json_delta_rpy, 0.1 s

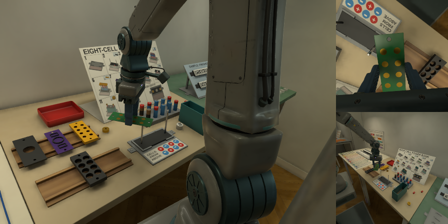R 434 -18 944, 0 0 -100, -72 69 1, 48. Camera -66 250 1282, 68 -55 -48, -58 -81 12

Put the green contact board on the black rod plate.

{"arm": {"position": {"x": 1.7, "y": -7.8, "z": 1.0}, "rotation": {"roll": -0.1, "pitch": -0.2, "yaw": 3.9}, "grip": 0.34}}
